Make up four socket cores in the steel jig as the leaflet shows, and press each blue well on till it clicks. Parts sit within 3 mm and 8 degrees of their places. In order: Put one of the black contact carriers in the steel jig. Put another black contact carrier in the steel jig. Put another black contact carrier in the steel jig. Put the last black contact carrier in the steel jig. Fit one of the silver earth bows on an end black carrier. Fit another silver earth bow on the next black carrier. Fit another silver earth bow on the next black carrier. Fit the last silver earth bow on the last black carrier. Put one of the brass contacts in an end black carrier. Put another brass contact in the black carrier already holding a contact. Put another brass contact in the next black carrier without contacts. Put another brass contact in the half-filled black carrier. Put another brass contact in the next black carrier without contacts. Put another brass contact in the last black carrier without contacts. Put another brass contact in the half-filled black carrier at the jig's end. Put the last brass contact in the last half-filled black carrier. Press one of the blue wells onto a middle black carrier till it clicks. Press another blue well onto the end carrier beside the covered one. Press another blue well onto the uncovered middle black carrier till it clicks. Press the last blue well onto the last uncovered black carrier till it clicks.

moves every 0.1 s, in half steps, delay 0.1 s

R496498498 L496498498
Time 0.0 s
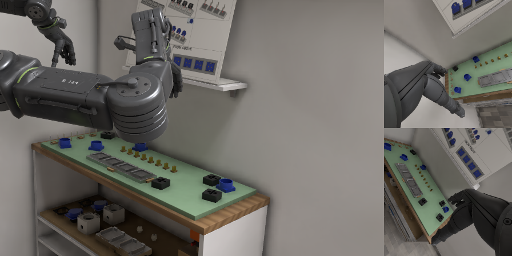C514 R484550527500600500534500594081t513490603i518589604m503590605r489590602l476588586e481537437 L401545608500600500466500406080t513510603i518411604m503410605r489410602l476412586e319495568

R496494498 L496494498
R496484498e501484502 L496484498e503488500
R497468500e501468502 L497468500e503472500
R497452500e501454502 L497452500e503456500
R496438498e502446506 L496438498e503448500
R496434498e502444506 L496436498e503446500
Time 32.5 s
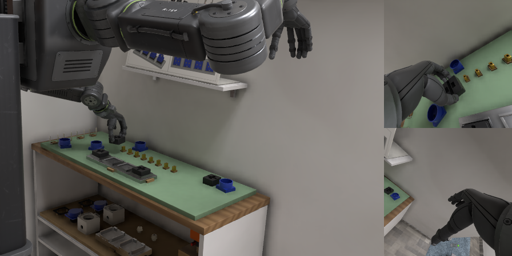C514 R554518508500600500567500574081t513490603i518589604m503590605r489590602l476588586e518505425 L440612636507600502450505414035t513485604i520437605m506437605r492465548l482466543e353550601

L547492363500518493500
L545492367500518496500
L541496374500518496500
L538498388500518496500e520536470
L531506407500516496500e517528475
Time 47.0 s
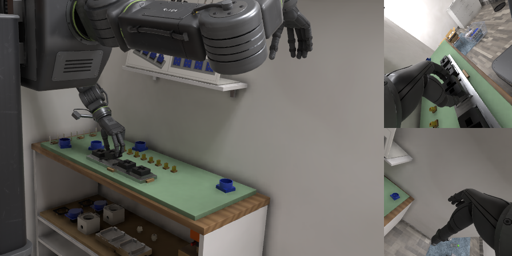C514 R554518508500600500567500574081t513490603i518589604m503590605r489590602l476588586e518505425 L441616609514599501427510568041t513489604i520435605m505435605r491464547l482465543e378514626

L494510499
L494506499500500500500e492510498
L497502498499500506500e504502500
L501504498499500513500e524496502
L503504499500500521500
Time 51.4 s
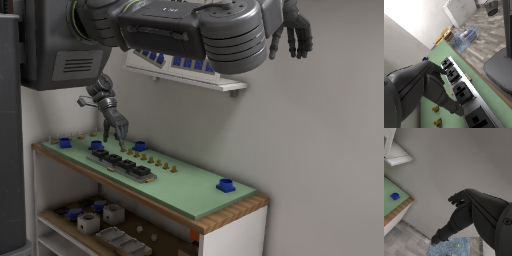C514 R554518508500600500567500574081t513490603i518589604m503590605r489590602l476588586e518505425 L442608609501600500427501568060t512510603i513412604m504463569r492466555l482467550e380507627

hold
L499500497
L504500493499500497500
L512498484497500494500
L525496473494500490500
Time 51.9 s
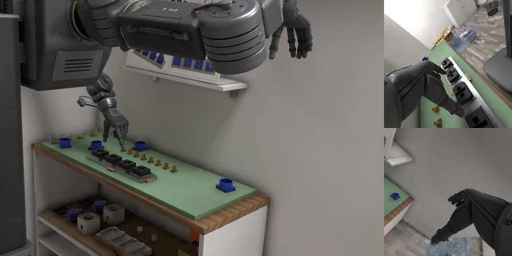C514 R554518508500600500567500574081t513490603i518589604m503590605r489590602l476588586e518505425 L442608609501600500427501568060t512511603i512411604m505464563r492466555l482467550e380507627

L537494461491500483500
L550492450489498480500
L558486441486496476500
L566480434485496470500
L573472434482492467500
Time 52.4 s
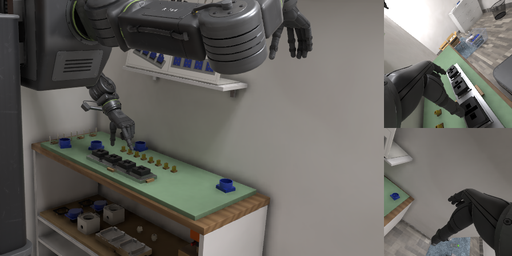C514 R554518508500600500567500574081t513490603i518589604m503590605r489590602l476588586e518505425 L451607600512599494427513567060t512511603i512411604m505464563r492466555l482467550e380513626

L578462434481488461500
L578454441479484460500
L577446452480480458500
L571440470480474458500
L563434488482466459500
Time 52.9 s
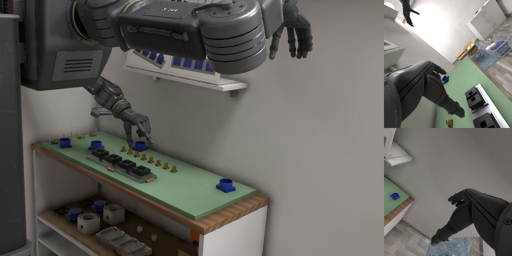C514 R554518508500600500567500574081t513490603i518589604m503590605r489590602l476588586e518505425 L468600587537591483429540558060t512511603i512411604m505464563r492466555l482467550e377527623

L550432510484460460500
L534434536486456464500
L519438559490450466500
L506444582491446472500
L494448598493440477500
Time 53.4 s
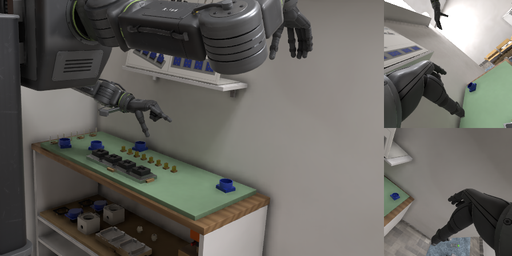C514 R555518508500600500567500574081t513490603i518589604m503590605r489590602l476588586e518505425 L480585590564576488430564533060t512511603i512411604m505464563r492466555l482467550e367542613

L483454613493436484500
L470462619490434489500e455566418
L451474624486432496500e459570407
L426494623481434505500e462570394
L395514617477438512500e461564385
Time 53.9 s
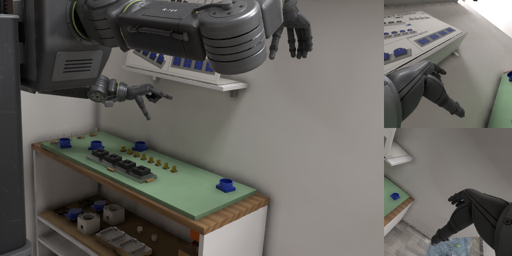C514 R554518508500600500567500574081t513490603i518589604m503590605r489590602l476588586e518505425 L478576611572569511431572501060t512511603i512411604m505464563r492466555l482467550e356555599

L364532606476442518500e459554379
L338546591474448522500e455542374
L316554573474452524500e455528374
L303556552476458525500e455516374
L295552531478464526500e456506377
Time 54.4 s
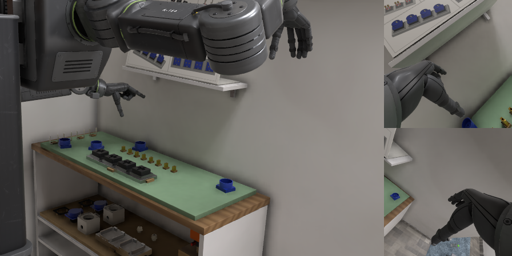C514 R554518508500600500567500574081t513490603i518589604m503590605r489590602l476588586e518505425 L449582636554580525432559456060t512511603i512411604m505464563r492466555l482467550e346564576

L291544513479470527500e457496383
L296534497482476527500e461486389
L306524484486480524500e464478398
L321514474489484523500e467474409
L338504468491488523500e470472420
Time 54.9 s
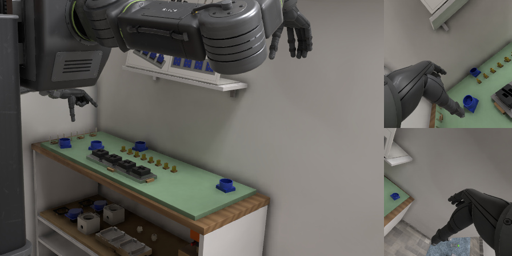C514 R554518508500600500567500574081t513490603i518589604m503590605r489590602l476588586e518505425 L406591639534592522435540435060t512511603i512411604m505464563r492466555l482467550e337562552

L360496467493490519500e475470432
L380492467494494518500e480472442
L403490471495496513500e485474454
L428492477496496511500e488480465
L452492483e491486479
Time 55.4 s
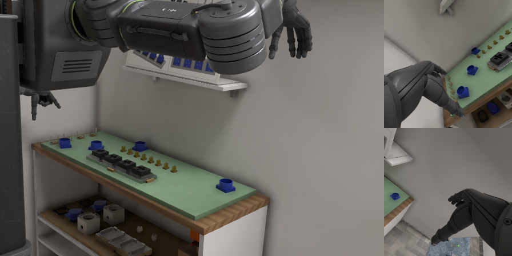C514 R554518508500600500567500574081t513490603i518589604m503590605r489590602l476588586e518505425 L377591632520596519435528429060t512511603i512411604m505464563r492466555l482467550e331556538

L473496491
hold
hold
hold
hold
hold
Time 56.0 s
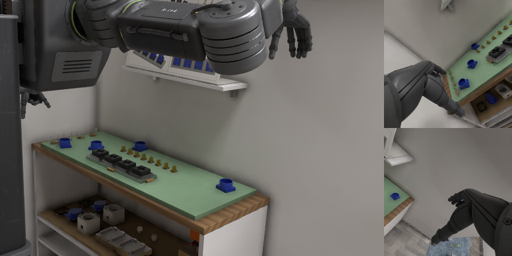C514 R554518508500600500567500574081t513490603i518589604m503590605r489590602l476588586e518505426 L371590630517597518435525428060t512511603i512411604m505464563r492466555l482467550e330554535

L503510515497500505500t500492501i500503501
L506522534493500508500t500487501i500508501
L511538560489500510500t500484501i500511501
L515552581487500511500t500487500i500512500
L520564597486500513500t500493500i500512500
L521570603487500514500t500493500i500507500
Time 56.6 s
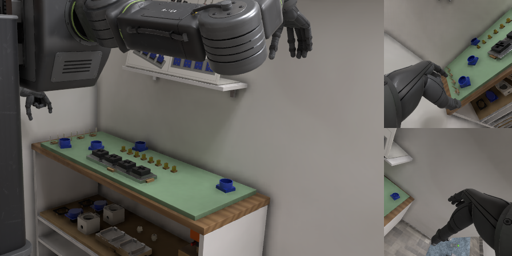C514 R554518508500600500567500574081t513490603i518589604m503590605r489590602l476588586e518505425 L373596638512598513434518427039t512495604i512423605m505464563r492466555l482467550e330556546

L521568595486500515500i500506500
L517562582486500515500i500502500
L511552560487500514500t501492500i501507500m500500498r500500499l500500499
L507544539491500511500t500501500i500501500m499500500r500501500l500500501
L504530521t501495500i501507500m500500499r500500499l501500500
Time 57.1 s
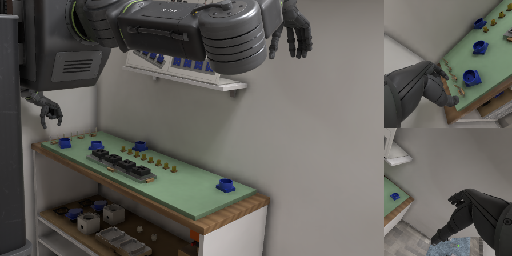C514 R554518508500600500567500574081t513490603i518589604m503590605r489590602l476588586e518505426 L376610656503600502432503426027t512487604i513432605m505464562r492466555l482467549e336559569

L500520507498498503500t500503500i500499500m500500501r500500501
hold
hold
hold
hold
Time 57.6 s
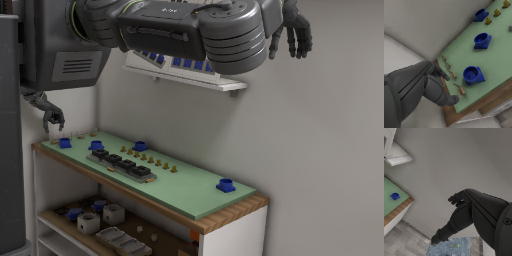C514 R554518508500600500567500574081t513490603i518589604m503590605r489590602l476588586e518505426 L377614659500600500433500426026t513488604i513434605m505464562r492466556l483467550e339559573

L501512498
L501524498500498500500
L501532498
L499530497500498500500t500497500i500502500
L497522498t500495500i500505500
L498514499t500495500
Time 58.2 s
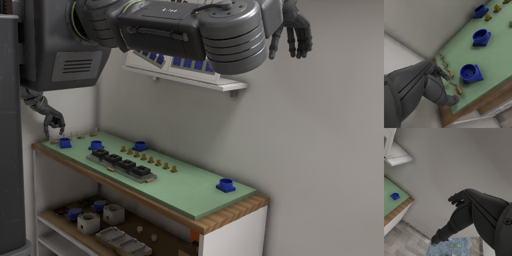C514 R554518508500600500567500574081t513490603i518589604m503590605r489590602l476588586e518505426 L377619659500600500434499425026t513488604i513434605m505464562r492466556l483467550e340561573

Lt500497500i500502500
Lt500495499i500504499m500500498r500500498l500500499
Lt500499500i500501500m500499500r500500499l500500501
Lt500495499i500505499m500500499r500500498l500500499
Lm500500498r500500498l500500498
hold
L498492499m500500497r500500498l500500498
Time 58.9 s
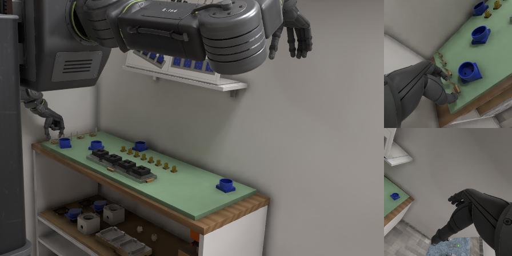C514 R554518508500600500567500574081t513490603i518589604m503590605r489590602l476588586e518505426 L377621659499600500434499425019t513482604i513439605m505463561r492466554l482467549e341561573

L498478499m500500497r500500498l500500498
L504464493
L514454485501500498500r500499499l500499499
L534452469
L560456449502500497500e502512462
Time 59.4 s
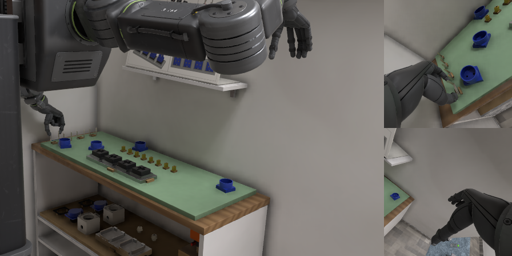C514 R554518508500600500567500574081t513490603i518589604m503590605r489590602l476588586e518505426 L378616658499600500434500425019t513482604i513439605m505463557r492466551l482466546e339560572

L581466432e512522451
L596474419502502497500e521530448
L601482413
L602488412502502497500
L604492413
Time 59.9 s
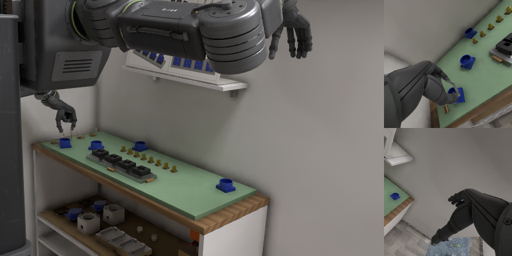C514 R554518508500600500567500574081t513490603i518589604m503590605r489590602l476588586e518505425 L394609645501600502433502425018t513482604i513439605m505463557r492466551l482466546e341565563

L604494413502502497500
L604494413
L604494413502502497500
L604494413e568530443
L604494413502502497500e560524452
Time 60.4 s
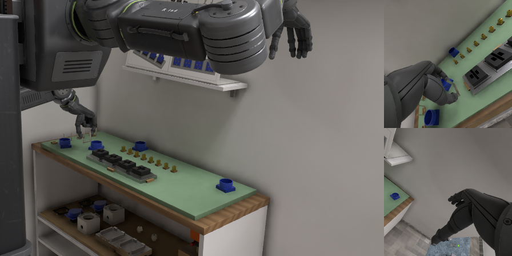C514 R554518508500600500567500574081t513490603i518589604m503590605r489590602l476588586e518505426 L417607626502600503433504426018t513482604i513439605m505463557r492466551l482466546e351572552

L604494413e540516475
L604494413502502497500e530512492
L602494412e526510506
L601494413502502497500e529510517
L601494413502502497500e533510526
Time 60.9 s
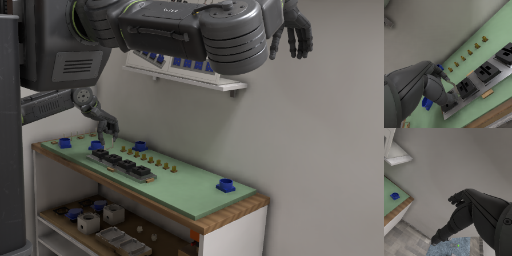C514 R555518508500600500567500574081t513490603i518589604m503590605r489590602l476588586e518505425 L440606608504600505432506427018t513482604i513439605m505463557r492466551l482466546e361576546

L600496415502502497500e543512525
L593498420e551512516
L583502428500502496500e557512498
L566508442e549508484
L549516457502502497500e537506480
